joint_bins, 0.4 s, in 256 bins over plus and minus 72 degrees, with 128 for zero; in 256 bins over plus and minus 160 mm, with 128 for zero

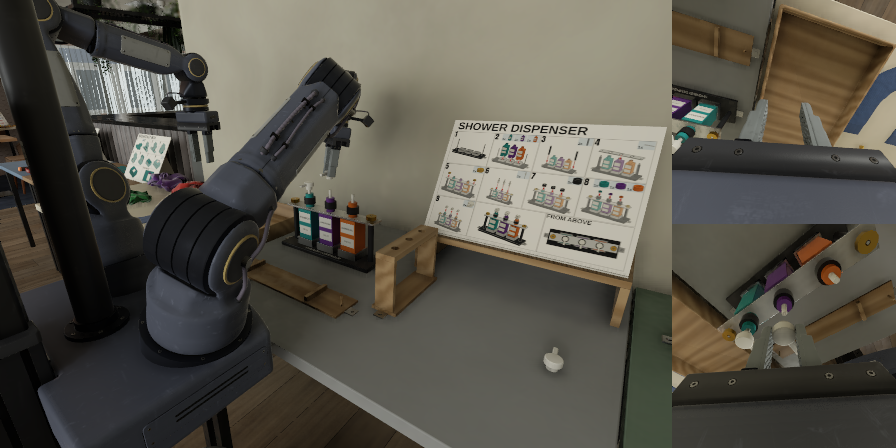R joints -17 63 27 38 -32 98 -115, 575 22 239, -15 9 -98, -50 -86 0, 26. L joints 20 1 19 104 -21 75 15, 372 298 280, 0 0 -100, -19 98 0, 38. Torso joints 515. Base. Camera -163 -608 444, 72 60 -35, 63 -77 -2

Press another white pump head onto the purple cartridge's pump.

129 128 128 132 128 124 128 37 128 128 128 128 128 128 128 88 128 128 128 128
